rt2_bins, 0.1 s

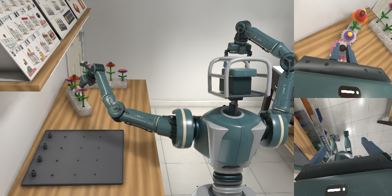R 393 -134 397, 0 0 -100, 0 -100 0, 110. L 554 722 204, 53 51 -68, 70 -72 1, 20. Base. Camera -1011 465 899, 89 -8 -45, -7 -100 4

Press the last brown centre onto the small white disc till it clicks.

0 128 128 128 128 128 128 0 128 128 132 128 128 128 255 128 128 128
